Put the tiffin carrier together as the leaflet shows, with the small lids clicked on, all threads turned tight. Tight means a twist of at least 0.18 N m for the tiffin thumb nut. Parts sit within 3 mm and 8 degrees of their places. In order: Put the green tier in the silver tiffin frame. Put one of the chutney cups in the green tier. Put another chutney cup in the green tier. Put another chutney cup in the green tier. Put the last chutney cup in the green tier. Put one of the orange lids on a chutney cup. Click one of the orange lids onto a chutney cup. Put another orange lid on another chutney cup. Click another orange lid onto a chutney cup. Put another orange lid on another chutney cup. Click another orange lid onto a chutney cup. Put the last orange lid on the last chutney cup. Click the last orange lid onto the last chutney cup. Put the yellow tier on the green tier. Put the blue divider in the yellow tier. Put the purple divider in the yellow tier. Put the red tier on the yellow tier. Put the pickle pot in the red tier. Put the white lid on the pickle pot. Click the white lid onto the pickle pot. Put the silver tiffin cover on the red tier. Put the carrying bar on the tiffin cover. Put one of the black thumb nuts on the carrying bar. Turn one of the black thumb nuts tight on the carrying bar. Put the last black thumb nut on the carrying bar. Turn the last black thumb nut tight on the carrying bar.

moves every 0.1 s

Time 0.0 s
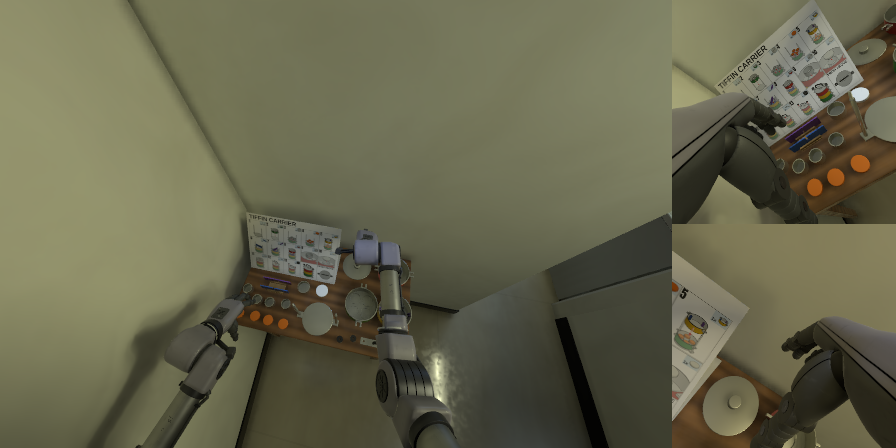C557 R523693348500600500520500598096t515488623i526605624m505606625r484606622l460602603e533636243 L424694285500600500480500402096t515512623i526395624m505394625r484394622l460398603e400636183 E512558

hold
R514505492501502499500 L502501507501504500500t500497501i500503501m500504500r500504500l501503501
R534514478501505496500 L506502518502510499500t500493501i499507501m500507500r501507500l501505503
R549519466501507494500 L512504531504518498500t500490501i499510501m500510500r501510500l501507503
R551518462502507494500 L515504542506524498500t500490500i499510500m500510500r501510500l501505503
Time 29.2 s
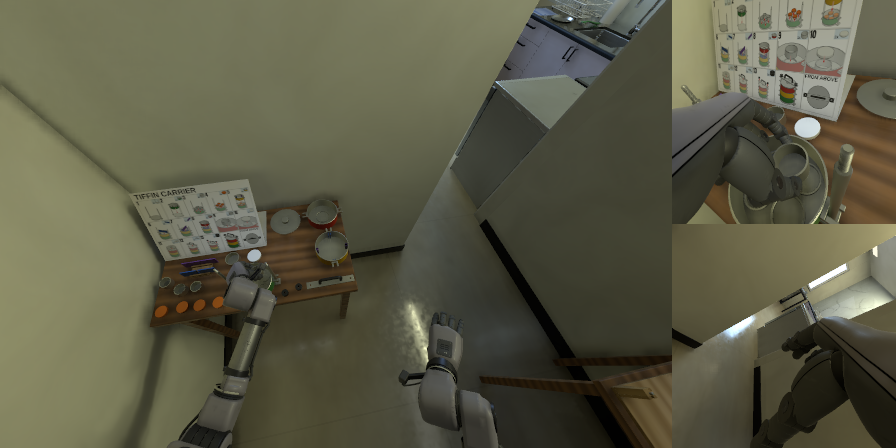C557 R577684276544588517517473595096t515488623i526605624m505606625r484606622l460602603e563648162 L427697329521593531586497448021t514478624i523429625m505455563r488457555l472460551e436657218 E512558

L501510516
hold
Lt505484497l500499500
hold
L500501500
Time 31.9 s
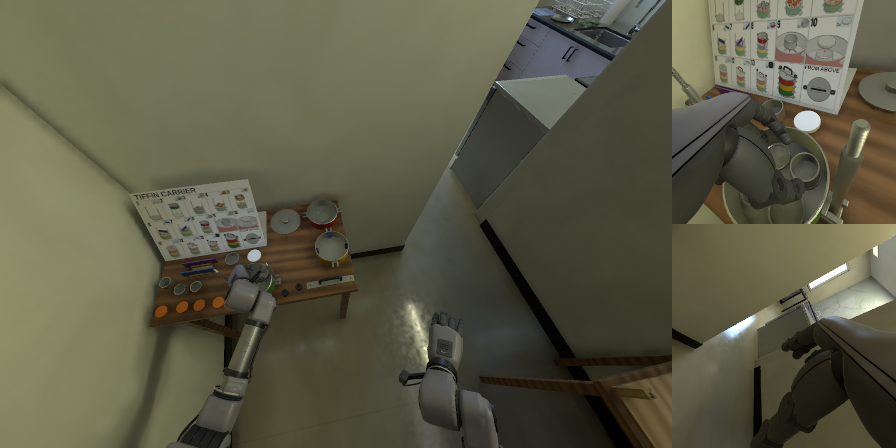C557 R577684276544588517517473595096t515488623i526605624m505606625r484606622l460602603e563648162 L426699325523593530586496449028t515483624i523423625m505455564r488457556l472460551e434657215 E512558

L478483451i500498500m500500506r500503507l501502506
L470489452499500501500m500500506r500501506l500502505
L462492456497500502500m500501505r500500504l500501503
L454496468496500504500m500501504r500500503l500500502
L449501482496500504500
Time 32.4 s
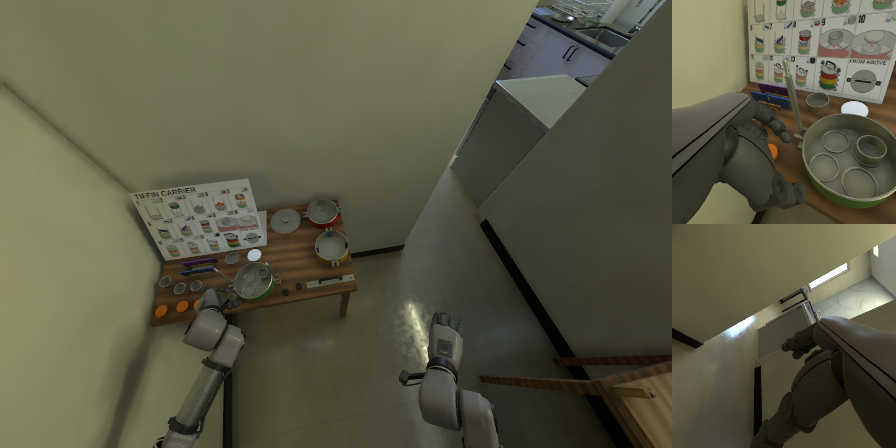C557 R577684276544588517517473595096t515488623i526605624m505606625r484606622l460602603e563648162 L410693302520594527586497449031t515486624i523422625m505457573r489460565l473462559e411647194 E512558

L446506499496500504500l500500501
L446510512496500504500
L448513524496500504500
L452515530496500504500
L455516533496499503500
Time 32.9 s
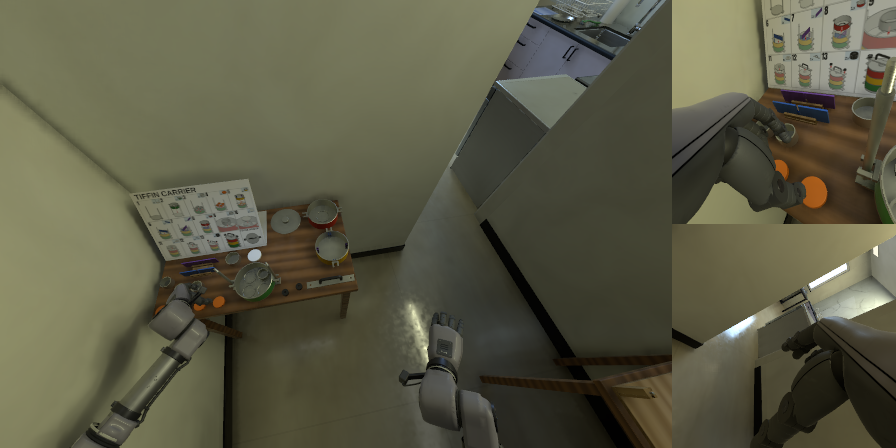C557 R577684276544588517517473595096t515488623i526605624m505606625r484606622l460602603e563648162 L383699308514597520586498449031t515486624i523422625m505457574r489460566l473462559e386635205 E512558

L458517533497499503500
L462514525
L468511515
L481506506
L493503502
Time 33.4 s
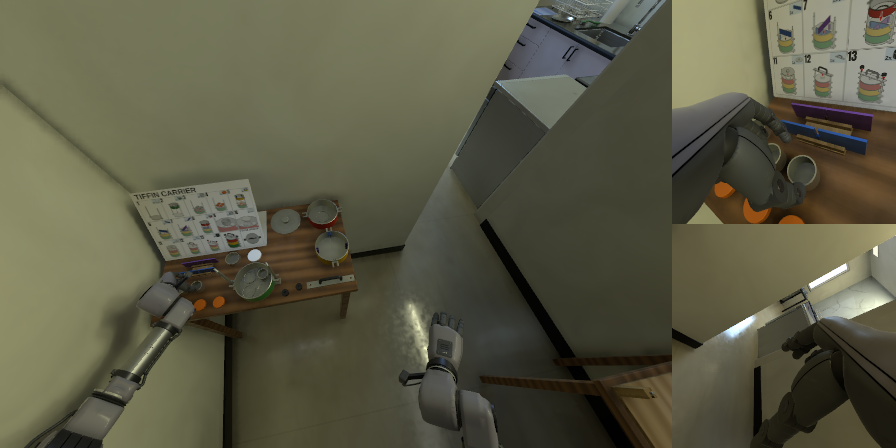C557 R577684276544588517517473595096t515488623i526605624m505606625r484606622l460602603e563648162 L364705318512598518586499449031t515486624i523422625m505457574r489460566l473462559e385636218 E512558

hold
hold
hold
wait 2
L501500499
hold
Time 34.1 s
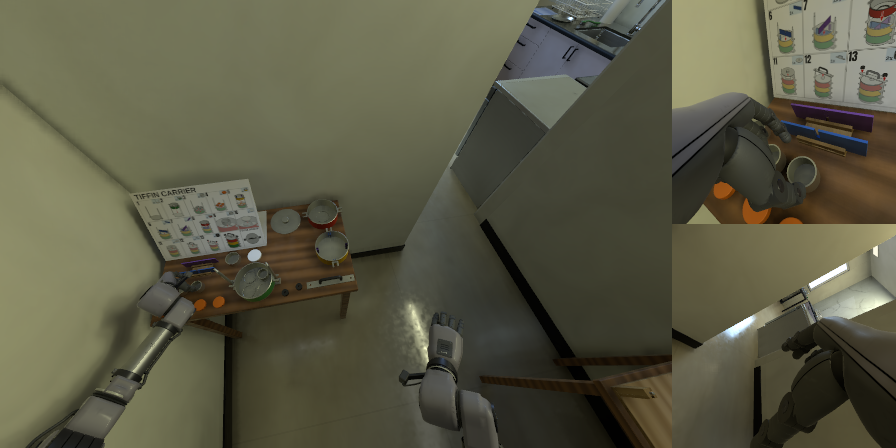C557 R577684276544588517517473595096t515488623i526605624m505606625r484606622l460602603e563648162 L365705318511598518586499449031t515486624i523422625m505457574r489460566l473462559e385636218 E512558

hold
hold
L500511501
L500522501
L501524501
